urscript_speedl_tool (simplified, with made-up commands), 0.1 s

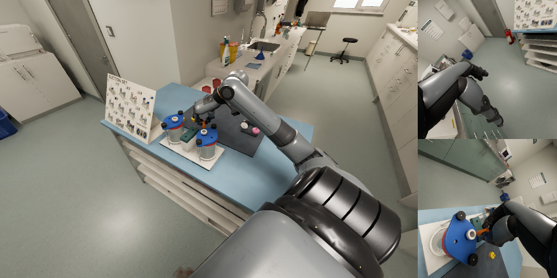R -21 404 512, -4 96 29, -100 -3 -5, 6, tips 17 37 123, 25 60 124, 6 58 124, -13 42 57. L -577 226 -126, 0 100 0, 62 0 -79, 96, tips 17 13 122, 29 -106 123, 6 -107 125, -18 -107 121. Base. Head -38 45. Camera 629, 0 71 71, 100 0 0

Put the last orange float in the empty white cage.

right: speedl(in_tool([0.007, -0.008, 0.019, -0.12, 0.04, 0.03]), a=5)
right: rq_move(255)
right: set_thumb([0.000, 0.000, 0.000])
right: set_index([0.000, 0.000, 0.000])
right: set_middle([0.000, 0.000, 0.000])
right: set_ring([-0.002, 0.013, -0.010])
left: speedl(in_tool([0.000, 0.000, 0.000, 0.00, 0.00, 0.00]), a=5)
left: rq_move(0)
left: set_thumb([0.000, 0.000, 0.000])
left: set_index([0.000, 0.000, 0.000])
left: set_middle([0.000, 0.000, 0.000])
left: set_ring([0.000, 0.000, 0.000])
set_base([0.000, 0.000, 0.00])
set_head([0.00, 0.00])
